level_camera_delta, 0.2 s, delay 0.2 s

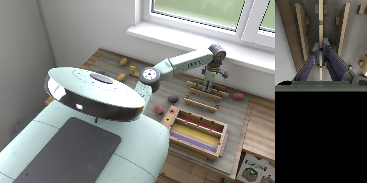R 388 978 1017, 2 100 3, -44 4 -90, 6. Base. Camera 1014, 0 70 71, 100 0 0

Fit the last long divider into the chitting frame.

R498471496503500498494 B500500500
